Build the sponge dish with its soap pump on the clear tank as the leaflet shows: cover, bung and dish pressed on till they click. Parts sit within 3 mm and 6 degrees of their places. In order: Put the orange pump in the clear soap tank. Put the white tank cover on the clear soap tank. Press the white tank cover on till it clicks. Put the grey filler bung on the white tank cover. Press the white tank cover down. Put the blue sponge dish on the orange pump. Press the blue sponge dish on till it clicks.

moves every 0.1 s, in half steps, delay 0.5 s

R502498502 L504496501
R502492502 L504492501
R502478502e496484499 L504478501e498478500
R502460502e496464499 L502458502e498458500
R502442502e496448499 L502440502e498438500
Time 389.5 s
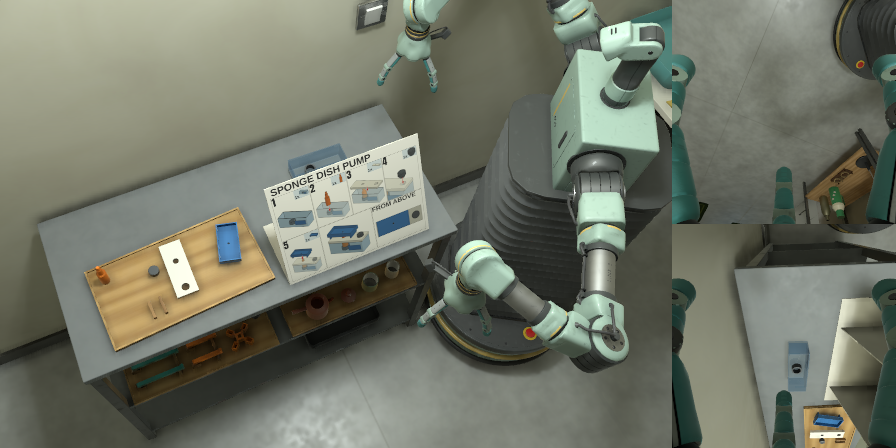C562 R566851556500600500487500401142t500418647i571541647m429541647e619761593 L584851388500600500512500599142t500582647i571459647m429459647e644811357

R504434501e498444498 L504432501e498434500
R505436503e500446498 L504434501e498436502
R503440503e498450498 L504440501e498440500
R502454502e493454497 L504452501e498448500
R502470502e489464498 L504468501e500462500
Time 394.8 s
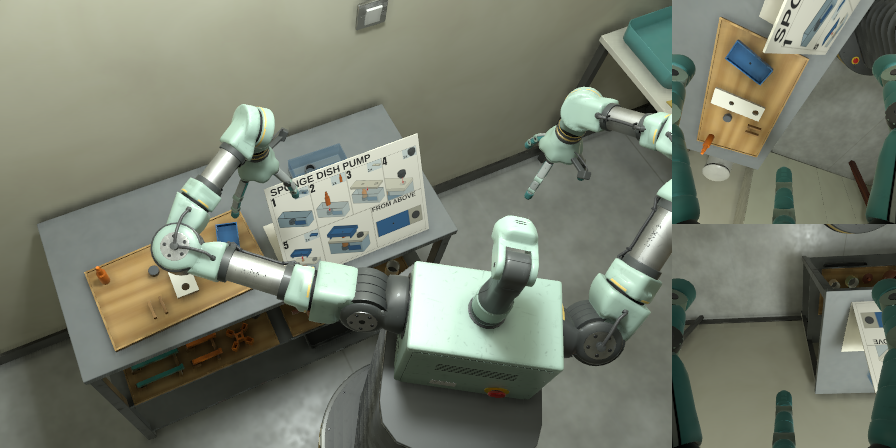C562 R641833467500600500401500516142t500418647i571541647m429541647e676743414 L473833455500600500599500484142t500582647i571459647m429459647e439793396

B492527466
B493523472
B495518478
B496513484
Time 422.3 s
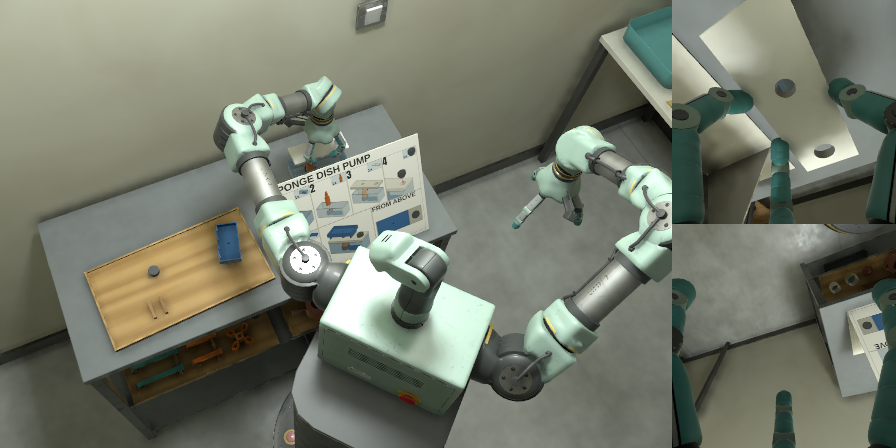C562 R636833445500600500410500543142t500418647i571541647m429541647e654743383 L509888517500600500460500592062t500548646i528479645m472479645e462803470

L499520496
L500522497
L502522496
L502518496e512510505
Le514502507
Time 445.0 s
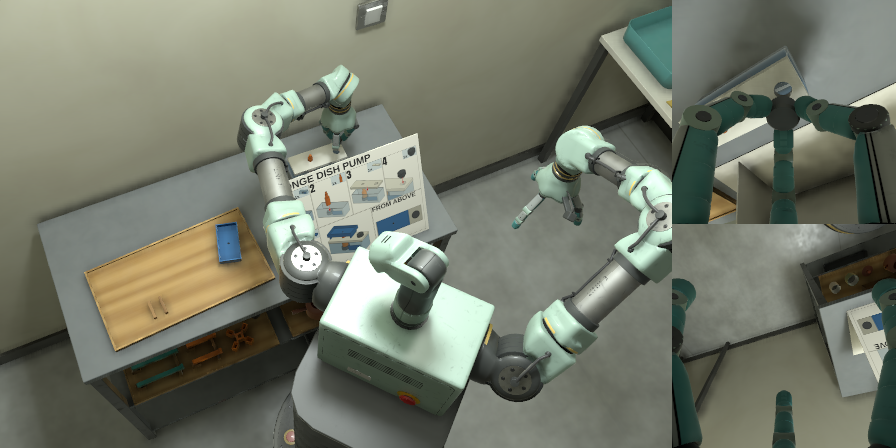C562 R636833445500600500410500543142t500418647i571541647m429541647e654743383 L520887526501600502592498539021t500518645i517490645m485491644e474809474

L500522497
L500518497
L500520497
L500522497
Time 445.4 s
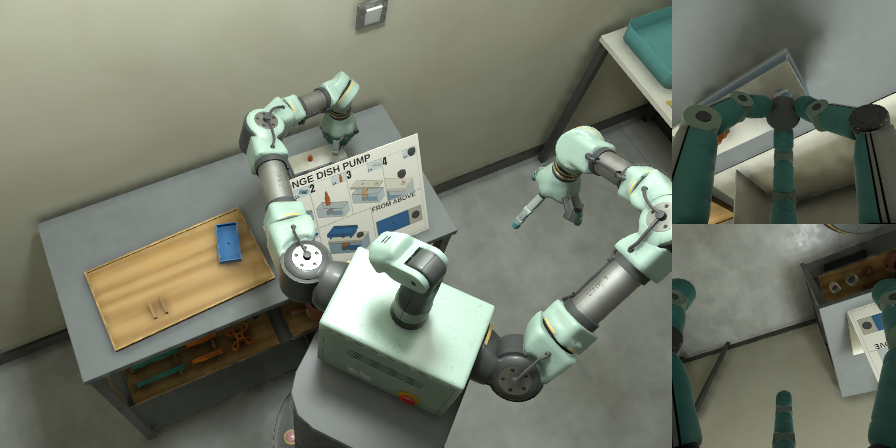C562 R636833445500600500410500543142t500418647i571541647m429541647e654743383 L520893526501600502592499539021t500518645i517490645m485491644e474812474

L500520497
hold
Li468519475m531519475
hold
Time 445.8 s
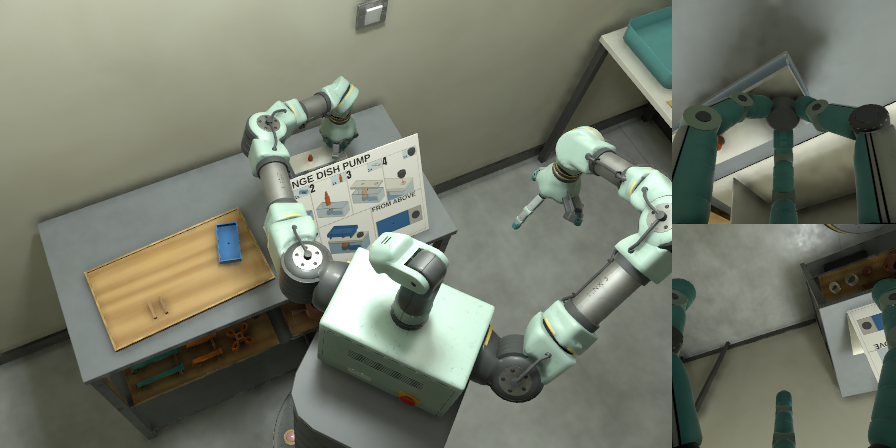C562 R636833445500600500410500543142t500418647i571541647m429541647e654743383 L521897526501600502592498539021t500518645i517490645m485491644e475814474

hold
L499508496
L499504496t500480489i475515483m525515483
L499500496t500493497i490506496m509506496
L499498496t500501500i501500500m499500500
L499498496t500502500i501499500m499499500
Lt500503500i502499500m498499500
Lt500503500i503498500m497498500
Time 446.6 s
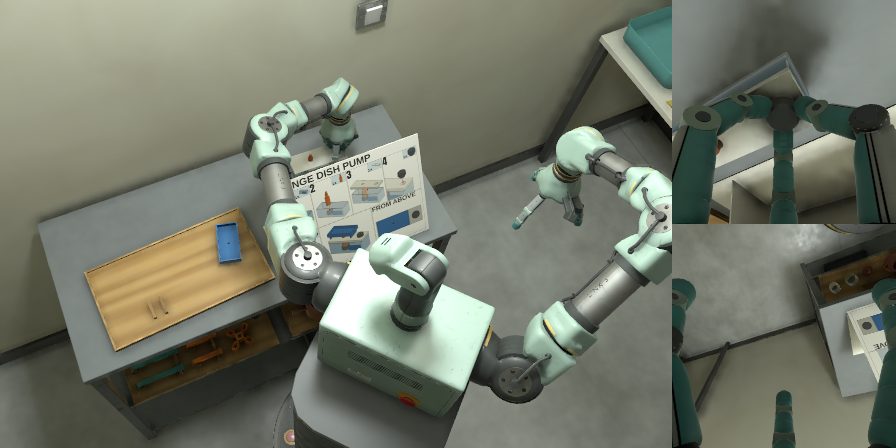C562 R636833445500600500410500543142t500418647i571541647m429541647e654744384 L521898526501600502592498539021t500518645i517490645m485491644e476815474

L500496497t500514501i512493501m486492501
L500486497t500521501i523487501m475486501
L498470494t500527501i534482500m465480500
L488448487t500525500i529485499m466481498
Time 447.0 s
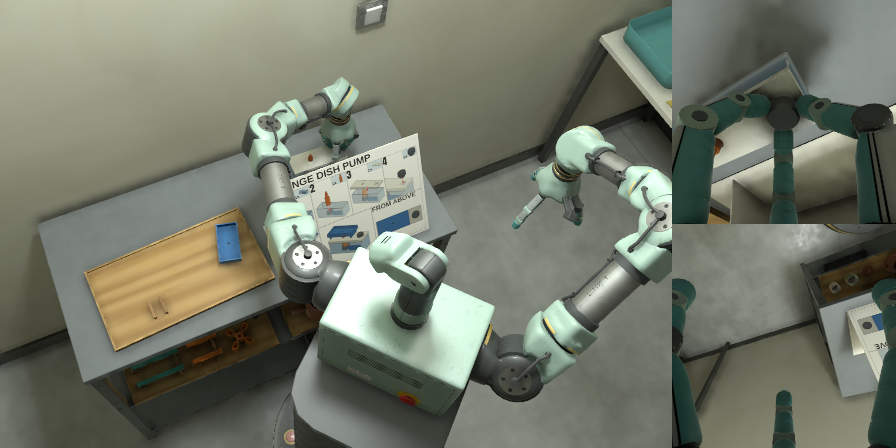C562 R636833445500600500410500543142t500418647i571541647m429541647e654743383 L521897526501600502592499539025t500521645i518489645m483490645e476815474

L472430474500502500500t500517500i514493500m485492500
L446436454500504500500i502498501m498499501
L422456436500506500500
L404482425499508501500
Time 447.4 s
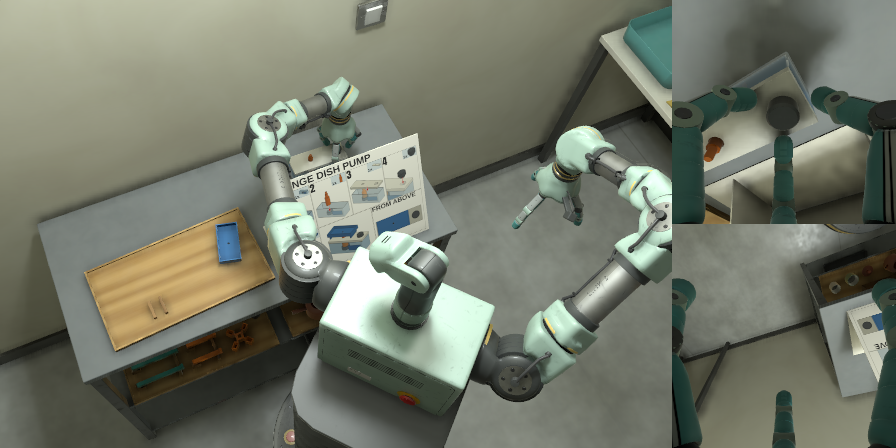C562 R636833445500600500410500543142t500418647i571541647m429541647e654743383 L521897526501600502592499539061t500538646i533480646m467481646e476815474

L397498423499508501500i499501500m502501501
L398508424497508500500
L398514424497508500500
L400518426497508500500
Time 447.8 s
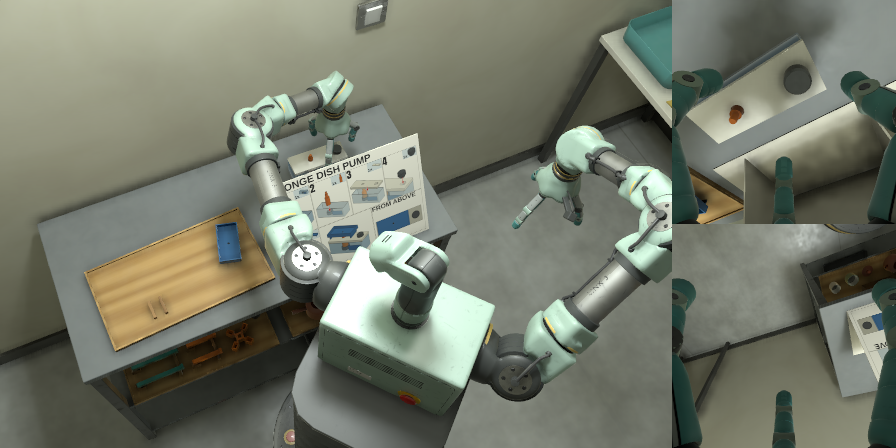C562 R636833445500600500410500543142t500418647i571541647m429541647e654743383 L515887521501600502593498538105t500559646i553470646m446469646e468809472

L400520426499508501500
L400520426500508500500
L398520424500508500500
L400520423500506500500
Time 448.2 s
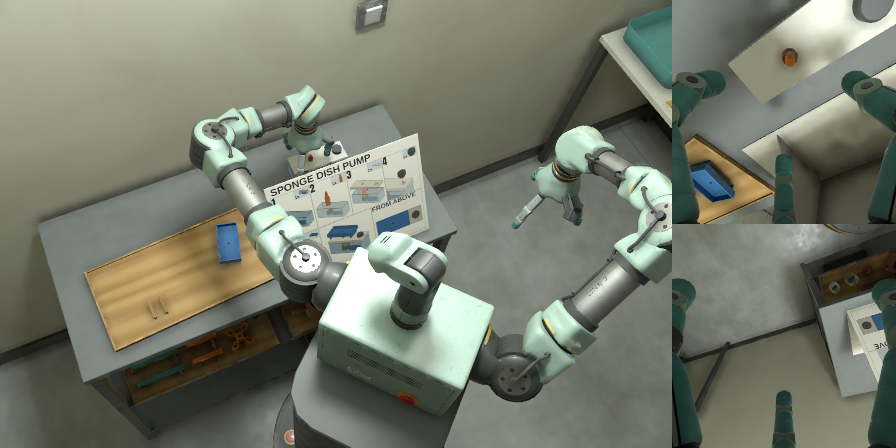C562 R636833445500600500410500543142t500418647i571541647m429541647e654743383 L497887508501600502594499533102t500559646i551471647m449470647e449807462

L403520420499506501500
L407520416499508501500
L409518412499508501500
L415516407499508501500
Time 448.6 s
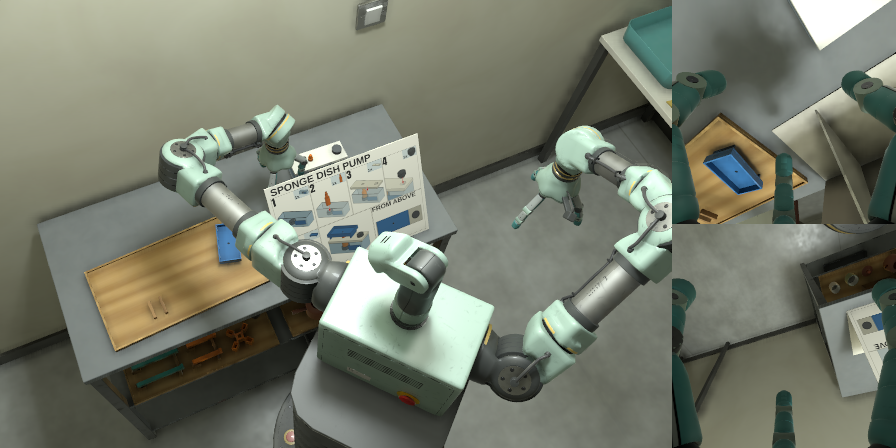C562 R636833445500600500410500543142t500418647i571541647m429541647e654743383 L479891495501600501596499529102t500559646i551471647m449470647e433807449

L422514403499506501500
L437512401500508500500
Re501502507 L449508406500506500500e472484420
L468502424
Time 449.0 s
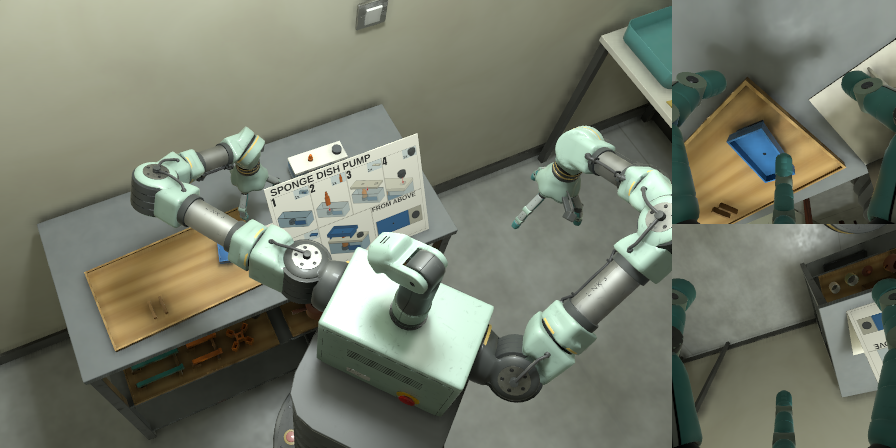C562 R636833445500600500410500543142t500418647i571541647m429541647e654744383 L462895481500600501597499524102t500559646i551471647m449470647e422805434

L481500448500502500500
L493500471
hold
hold
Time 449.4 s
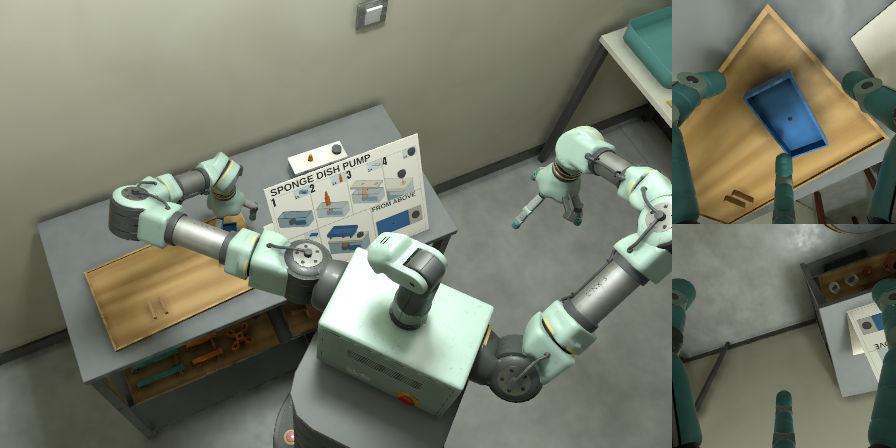C562 R636833445500600500410500543142t500418647i571541647m429541647e654744383 L448898465500600501598500520102t500559646i551471647m449470647e414802417

hold
hold
L500506497t500497500i497502500m503502500
L500518497i495503500m504502500
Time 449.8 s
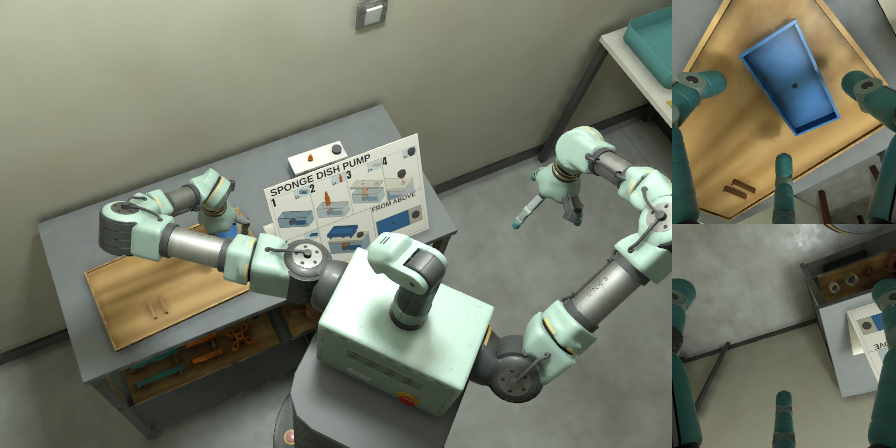C562 R636833445500600500410500543142t500418647i571541647m429541647e655744384 L445898456500600501598500518102t500559646i551471647m449470647e411800408

L500534497t500498500i497501500m502501500
L501544499t500498500i496502500m503502500
L501544499499502501500t500493500i491505500m509505500
L501534499t500497500i497502500m503502500
L500518497500500500500t500498500
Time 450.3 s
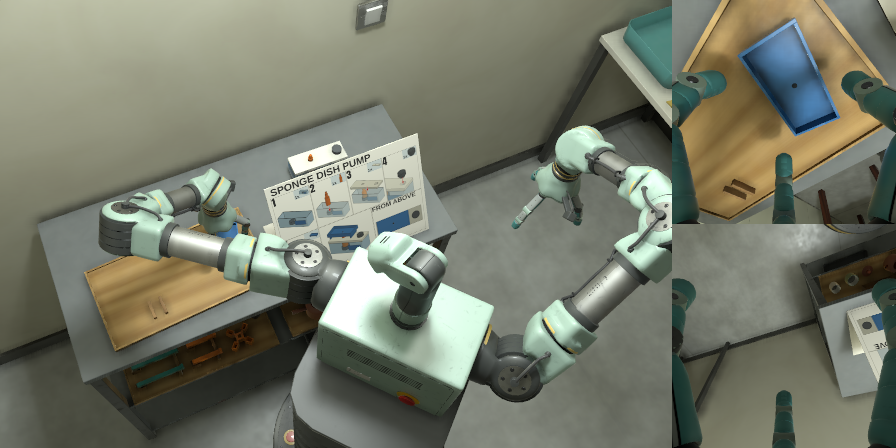C562 R636833445500600500410500543142t500418647i571541647m429541647e655744384 L445899456500600501598500518101t500558646i551471647m449471647e411800408

hold
Lt500499500
Lt500496500i498501500m503502500
Lt500497500i496502500
